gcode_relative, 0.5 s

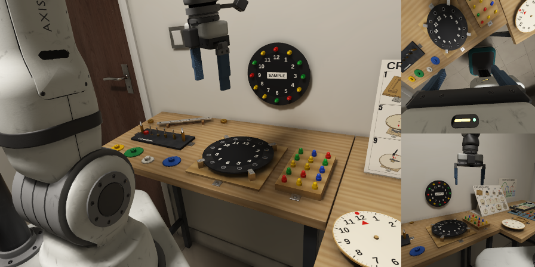R 376 211 309, 0 0 -100, 0 -100 0, 110. Base. Camera 92 -345 475, 36 83 -43, 88 -45 -13

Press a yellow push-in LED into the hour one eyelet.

G91 G1 X0.3 Y-0.2 Z-0.1
M100 (base) 11.1 0.7 -0.6
